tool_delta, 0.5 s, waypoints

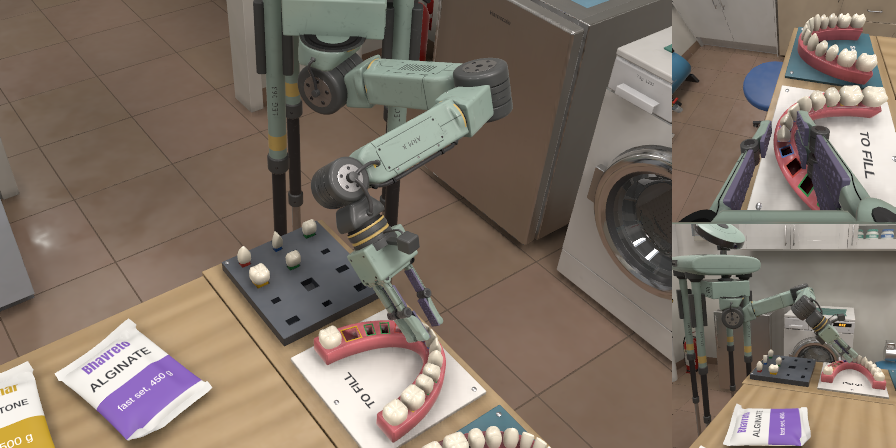R 139 886 777, 52 69 -50, -70 1 -72, 31. Base. Camera 933, 1 66 75, 100 -1 0

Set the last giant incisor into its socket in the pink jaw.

R508501460500500500500 B500500500
